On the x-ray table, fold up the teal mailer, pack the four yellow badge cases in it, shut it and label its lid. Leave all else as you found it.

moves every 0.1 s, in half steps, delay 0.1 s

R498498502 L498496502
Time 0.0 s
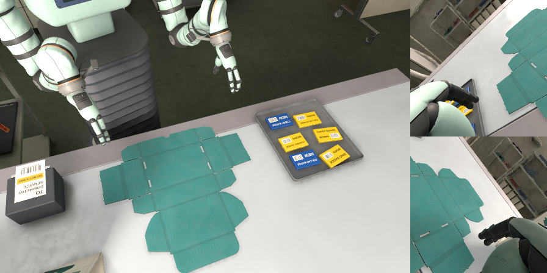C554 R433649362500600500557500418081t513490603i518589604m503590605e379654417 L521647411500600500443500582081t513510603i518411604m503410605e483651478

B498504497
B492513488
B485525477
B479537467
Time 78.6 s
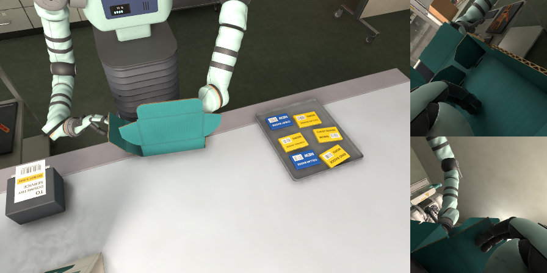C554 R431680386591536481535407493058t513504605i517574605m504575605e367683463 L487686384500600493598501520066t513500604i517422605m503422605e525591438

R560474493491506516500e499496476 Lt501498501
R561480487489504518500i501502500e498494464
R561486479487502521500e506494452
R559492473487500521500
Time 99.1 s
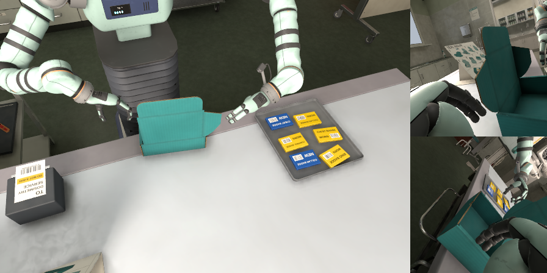C554 R437666387508599487599494515065t513501604i518578605m503578605e350649412 L528661385433574506540529587032t513483605i518438605m504438605e556599463

R580502508494494504500e578508470 L501498484520458537500
R592504506e587510474 L501500486520458537500
R594504506e589508480 L501498484520458537500
R588518508e584516492 L501500484522460537500
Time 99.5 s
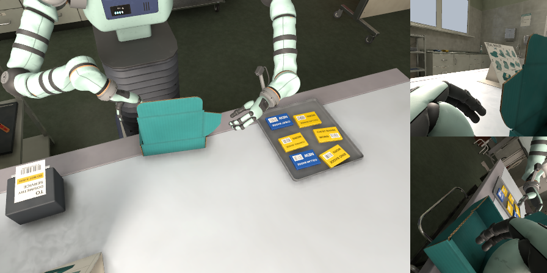C554 R452667388504598483598499520065t513501604i518578605m503578605e363650407 L528660381417555494507522597032t513483605i518438605m504438605e558601465

R576536510e572524507 L499500486520462535500
R552558508500500498500e547534522 L496498490517468529500
R528572507e525540531 L496496494511476521500
R510566504e511536529 L496496498506486510500
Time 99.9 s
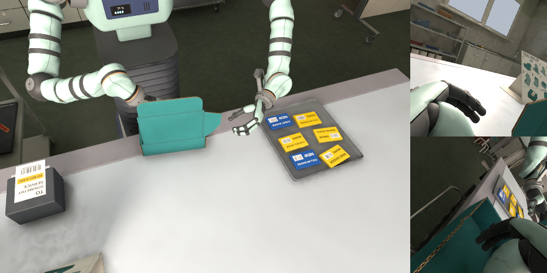C554 R469675389504598483598500521065t513501604i518578605m503578605e378654408 L528660377409534476476504597032t513483605i518438605m504438605e560604469

R500546502 L496496500502496502500
R498530502
R498518502
R496510500
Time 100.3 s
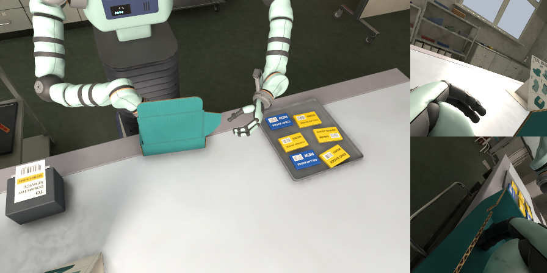C554 R471686390505598483598499521065t512500604i518578605m503578605e379660413 L528660377409531472470500595032t513483605i518438605m504438605e560604470

hold
Rt502500500
hold
Rt502501501 L498496496
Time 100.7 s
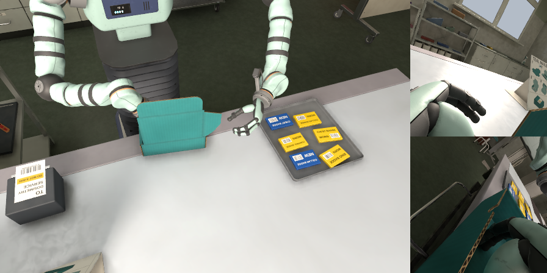C554 R470686390505598483598498521065t512500604i517578605m503578605e379660413 L528660377409531472470500595032t513483605i518438605m504438605e560604469

R498510500i501500501 L495496484
Rt502501501 L487496471500502500500
L476496461
Rt503501500 L468496458500502500500
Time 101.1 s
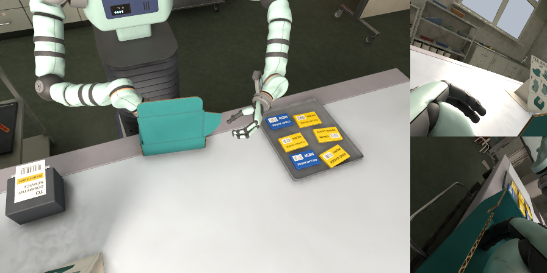C554 R471686390505598483598498521065t512500605i517577606m503578605e379660413 L527660373409531472471500596032t513483605i518438605m504438605e558605466

Rt502502500i501500500m500499500 L465496486
Rt501507501i500496500m500497500 L467498518
Rt501512501i500493500m500496500 L474498539
Rt501510501i500494500 L476496545t500501500
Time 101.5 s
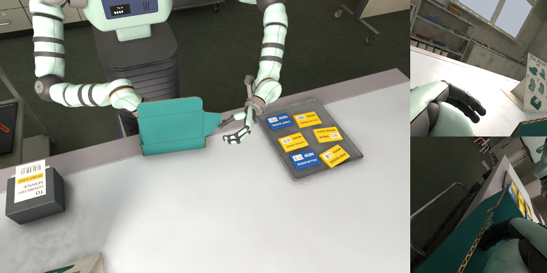C554 R471686390505598483598498521065t512500605i517577606m503577605e379660413 L520660370409531473472500596032t513482604i518438605m504438605e557606464

Rt501508500i501495500m500499500 L468496543e517498529
Rt502505500i501497500m500501500 L458498534e511502521
Ri501498500m500502500 L449498518e504510508
Rt502502500i500499500 L446498501t501504500
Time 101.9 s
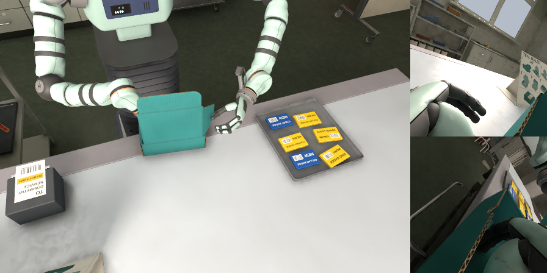C554 R471686390505598483598499521060t511503605i517576605m503575605e379660413 L513660379409531473472500596030t512480604i518438605m504438605e561606471

Rt502500500m500502500 L451498488t501504501
Ri500500501 L461498480t501500501i500502500m500502500
Rt502499500 L475498483t500497500i500505500m500505500
L490498490t500495500
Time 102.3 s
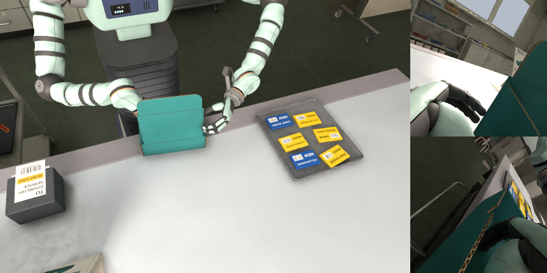C554 R471686390505598483598499521061t511503604i517577605m503577605e379660413 L504660378409531473472500596032t512483605i518439605m504439605e560609469

Ri501501500 L496498494t500495500i500505500m500505500
Rm500501500 L498498494t500501500i500505500m500505500
Rt502498500 L498498494t500501500i500505500m500505500
L496498496i500505500m500499500
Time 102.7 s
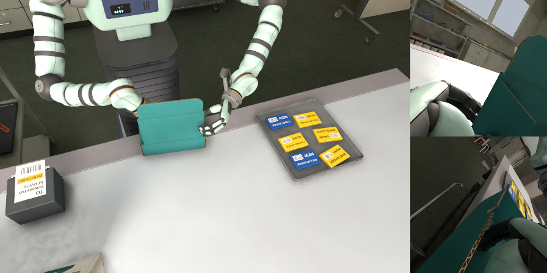C554 R471686390505598483598498521061t511503604i517577605m503577605e379660413 L503660376409531473472500596023t513481605i518445605m504445605e559610467

L496498496i500505500
L496498496t500491498i500504499m500503499
L496498494t501490498
L496498494t501490498
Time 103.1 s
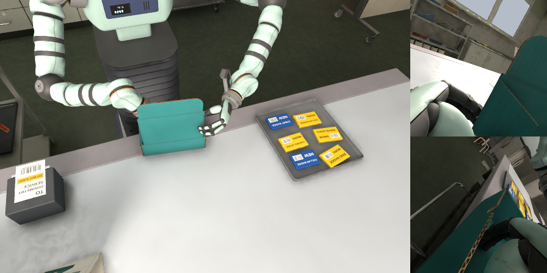C554 R471686390505598483598498521062t511503604i517577605m503578605e379660413 L502660375409531473472500596023t513482605i518449606m504445605e559610467

L496498496i500503499m500502500
L496498496m500502500
L496498494i500504499
hold
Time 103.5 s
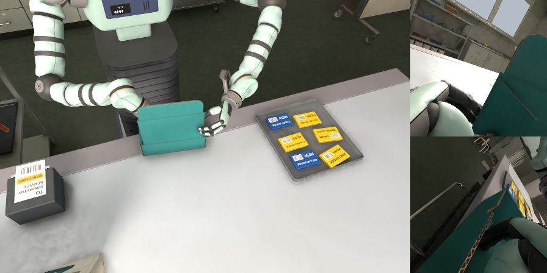C554 R471686390505598483598498521062t511503604i517577605m503578605e379660413 L502660374409531473472500596015t513477604i518449605m504449605e558610466

hold
L498498498t500493499i499503499m500501500
Lt500492499i499504499m500502500
Lt500491498i499505498m500502499
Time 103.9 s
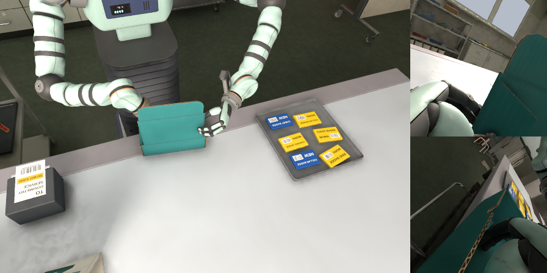C554 R471686390505598483598498521062t511503604i517577605m503578605e379660413 L502660374409531473472500596014t513477604i518451605m504450605e558610466

Lt501491498i500506498m500503499
Lt501490498i500507498m500504499
Lt501490497i500507498
Lt501489497i500508498m500504499
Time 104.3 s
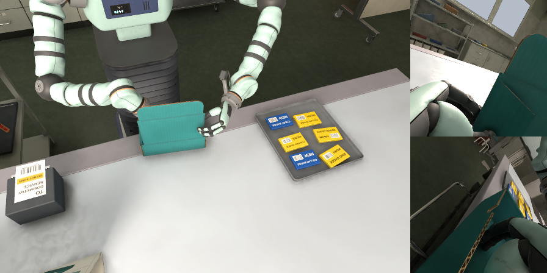C554 R471686390505598483598498521062t511503604i517577605m503578605e379660413 L502660374409531473472500596008t513473604i517452604m504452604e558610465

Lt501489496i500508497m500504498
Lt501488496i499508497m500504498
Lt501488496i499508497m500504498
Lt501488496i499508497m500504499
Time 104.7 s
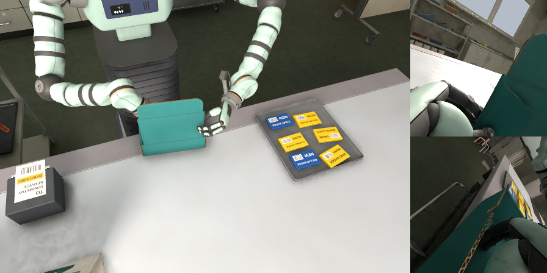C554 R471686390505598483598498521062t511503604i517577605m503578605e379660413 L502660374409531473472500596001t513469603i517456604m504455603e558610465

Lt501487495i500509496m500505498
Lt501485495i499510496
Lt501484494i499511495m501506497
Lt502483493i499512495
Lm500507497
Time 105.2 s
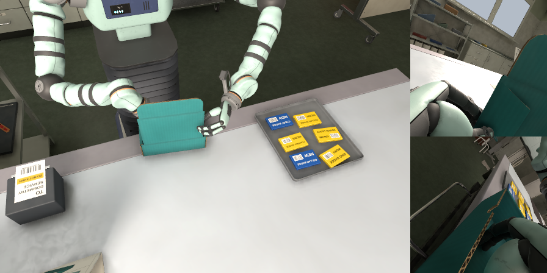C554 R471686390505598483598498521062t511503604i517577605m503578605e379660413 L502660374409531473472500596000t513469603i517456604m504455604e558610465

hold
hold
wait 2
L498498502t501491497i498506498m501503499
L498498504t500499500i500500501m501500500
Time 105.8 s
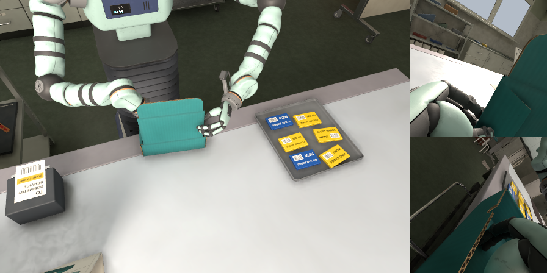C554 R471686390505598483598498521062t511503604i517577605m503578605e379660413 L502660374409531473472500596000t513469603i519457604m503456604e558610466

L498498506t500501500i500499500m500499500
L498498506t500501499i501499499m499499499
L500498506t500502499i500498499m499498499
L500498508i500498499m500498499
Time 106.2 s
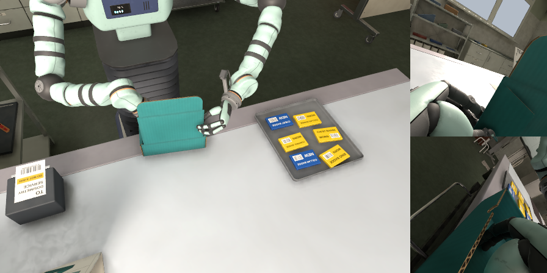C554 R471686390505598483598498521062t511503604i517577605m503578605e379660413 L502660375409531473472500596006t513472604i520454605m502453605e558610467

L500498508t501508501i500489500m500490500
R496508498 L500498508t501514501i500484500m501486500
R496496498 L504498510t501515501i498485500m501485500
R496476498 L513498515t500512500i498493500m501493500
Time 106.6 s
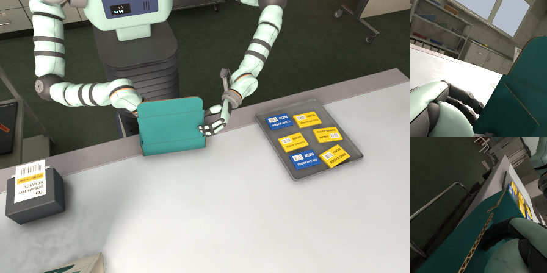C554 R471686390505598483598498521062t511503604i517577605m503578605e379660413 L503660376409531473472500596023t513479604i520444605m502444605e559610468

R498444500 L533498518t500504500i498499500m501499500
R496420506t500499500 L553496521t500502500i499498501m500498501
R493418514t500499500 L557494519500500492500t500505500i500492500m500492500
R487430525e497476480 L547494518503502484500t500510500i500487500m500487500
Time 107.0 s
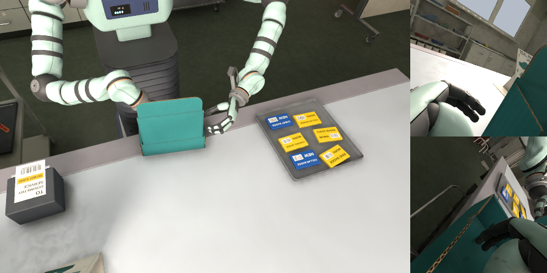C554 R470674390505598483598499520064t513501604i518578605m503578605e379653407 L512660380409532473472500596041t513489604i518436605m503436605e562605472

R474458547500502500500 L511496525510502468500t500511500i500487500m500487500
R463486566t500498500i500502500m500502500 L476496533512502453500t500507500i500491500
R449502566t500492500i500508500m500508500 L458494538513504445500
R437510553498498500500t500489499i500508500m500511500 L454494542515506445500
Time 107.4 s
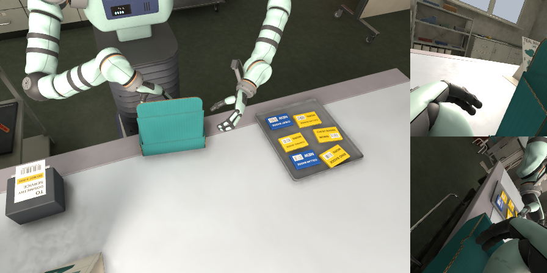C554 R465667399505598482598499519065t513501604i518578605m503578605e375653407 L514660384418552476473501596065t513499604i518422605m503423605e563599476

R424518532496496500500i500508499m500509500e426520535 L456496542515506445500m500499500
R415524514496496498500e414518546 L456498540515506443500
R412526506496494498500e407510552 L454498538515504445500
R408526504494494500500e407504558 L454498538515504445500
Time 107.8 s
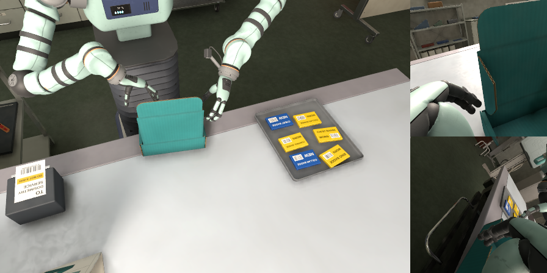C554 R450670407506598479598498521081t513490603i518587605m503589605e358656414 L506661394447584486477502597067t513500604i518421605m503421605e564597478

R410526506494494500500 L456500538515504443500
R414524506494494498500 L458500538513504445500
R432520505494496498500 L467500530510504456500
R454514504496498500500 L477500521510504468500
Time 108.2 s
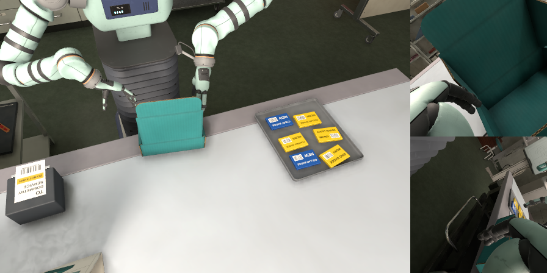C554 R430676408509596475596497526081t513490603i518587605m503589605e338655428 L498661402485599496480501598067t513500604i518421605m503421605e557590466

R478506503 L489500512
L498498506502500496500
R502498500500500502500
L502498502
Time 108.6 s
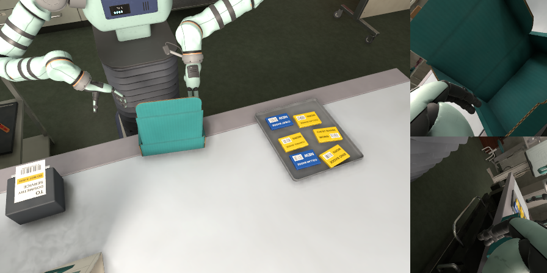C554 R424678408510596474596497527081t513490603i518587605m503589605e332654434 L495661405500600500482500598067t513500604i518421605m503421605e552588460

hold
hold
R498496504
L502498504
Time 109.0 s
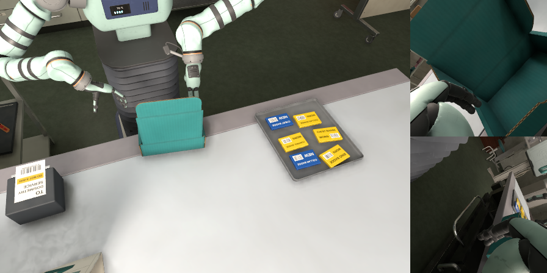C554 R424678408509596474596498527081t513490603i518587605m503589605e332654434 L495662405500600500482500598067t513500604i518421605m503421605e552587460

hold
hold
hold
B501503500
B503513500
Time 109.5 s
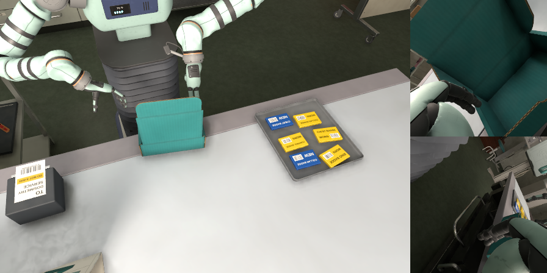C554 R424678408509596474596498527081t513490603i518587605m503589605e331654434 L495662405500600500482500598067t513500604i518421605m503421605e552588461

R502498502 B507526500
B510539501
B513548501
B515554501
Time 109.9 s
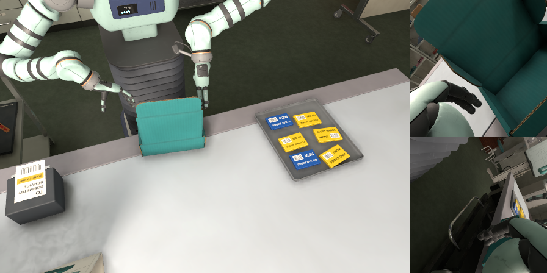C554 R434678409510596474596497527081t513490603i518587605m503589605e343654434 L505661406500600500482500598067t513500604i518421605m503421605e563588462

B515557501
B515556501
B514550501
B511542501
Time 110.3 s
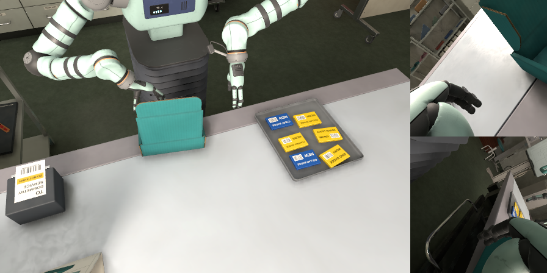C554 R461678411509596474596498528081t513490603i518587605m503589605e368654436 L532662408499600500481500598067t513500604i518421605m503421605e588588464

B508532500
B505519500
hold
hold
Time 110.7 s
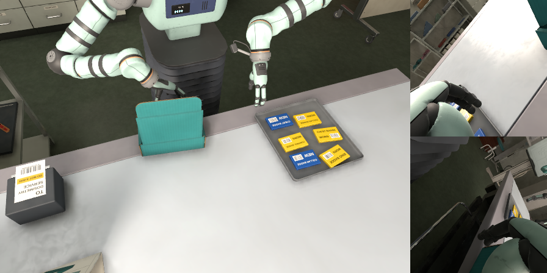C554 R476678413509596474596499528081t513490603i518587605m503589605e383653438 L548662410499600500481500598067t513500604i518421605m503421605e603587465

hold
hold
L506500502500500500500
hold
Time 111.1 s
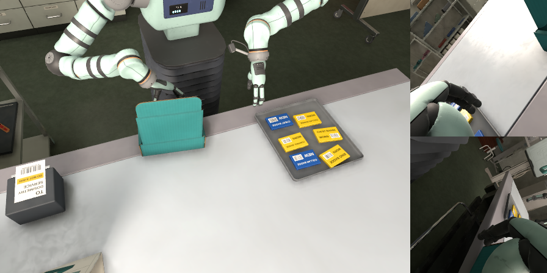C554 R475678412510596474596498528081t513490603i518587605m503589605e383654438 L546662410500600500481500598067t513500604i518421605m503421605e603588465

hold
hold
R495504488
R491512474
